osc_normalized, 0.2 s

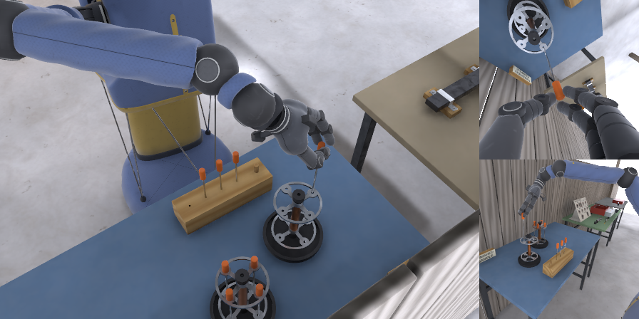R 827 202 378, -5 64 -77, -90 31 32, 4, tips 0 -15 177, 15 15 179, -15 6 176. Base. Camera 1383 -193 1214, -56 20 -80, 36 93 -1

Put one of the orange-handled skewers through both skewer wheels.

[-0.002, 0.002, -0.022, 0.000, 0.000, 0.000, 1.00, 0.000, 0.000, 0.000, 0.000, 0.000, 0.000, 0.000, 0.000, 0.000, 0.000, 0.000, 0.000]
